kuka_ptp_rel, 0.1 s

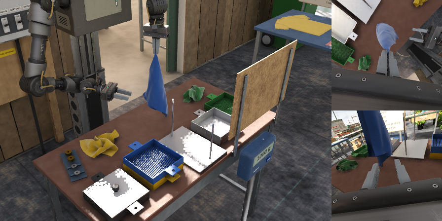R joints 8 28 -98 104 65 -5 16, 335 -51 146, 85 51 -13, 51 -86 0, 37. L joints 110 10 -104 114 -70 11 131, 441 49 390, 3 -6 -100, -90 -45 0, 2. Torso joints 927. Base. Camera 1512 -998 1049, -58 60 -55, 72 70 1

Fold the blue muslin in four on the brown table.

R: PTP_REL {A1 -0.33, A2 -0.59, A3 0.39, A4 -0.25, A5 0.57, A6 -0.25, A7 -0.37}
L: PTP_REL {A1 -0.13, A2 -0.10, A3 0.17, A4 -0.38, A5 -0.35, A6 0.05, A7 3.14}
L: GRIP(0.2)
